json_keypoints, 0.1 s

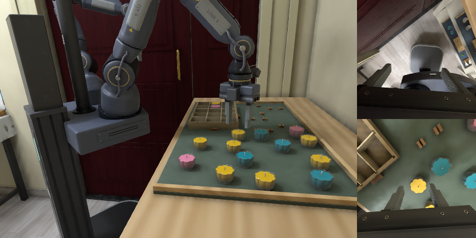R 279 -523 918, 0 0 -100, 13 -99 0, 55. L 307 162 1097, 0 0 -100, 0 -100 0, 110. Base. Camera -286 -938 1166, 59 74 -32, 77 -63 -5
{"right": {"points": [279.1, -523.4, 1037.7, 274.1, -485.8, 917.9, 283.9, -559.9, 917.5]}, "left": {"points": [307.7, 161.9, 1216.7, 307.4, 97.1, 1096.6, 307.4, 227.1, 1096.8]}, "base": [0.0, 0.0, 0.000]}

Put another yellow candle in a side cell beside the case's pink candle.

{"right": {"points": [275.5, -527.8, 1035.2, 270.2, -490.6, 915.3, 280.3, -564.7, 915.2]}, "left": {"points": [307.5, 162.0, 1216.7, 307.4, 97.1, 1096.7, 307.4, 227.1, 1096.8]}, "base": [0.0, 0.1, 0.000]}
